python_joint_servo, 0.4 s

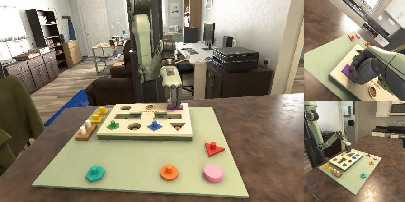R joints -32 -1 133 -14 -97 17, 461 200 71, 0 0 -100, 99 15 0, 8, tips 19 40 148, 30 67 150, 8 68 149, -14 52 67. Torso joints 703. Base. Camera 1224 211 426, -90 -14 -41, -12 99 -7
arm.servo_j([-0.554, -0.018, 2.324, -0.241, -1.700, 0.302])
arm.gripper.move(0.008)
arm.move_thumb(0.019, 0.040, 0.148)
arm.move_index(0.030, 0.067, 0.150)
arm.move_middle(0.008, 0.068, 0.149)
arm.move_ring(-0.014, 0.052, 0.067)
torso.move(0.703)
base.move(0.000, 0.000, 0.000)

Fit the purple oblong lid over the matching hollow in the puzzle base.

arm.servo_j([-0.554, -0.007, 2.336, -0.241, -1.722, 0.297])
arm.gripper.move(0.000)
arm.move_thumb(0.021, 0.049, 0.146)
arm.move_index(0.030, 0.062, 0.148)
arm.move_middle(0.008, 0.065, 0.148)
arm.move_ring(-0.014, 0.052, 0.068)
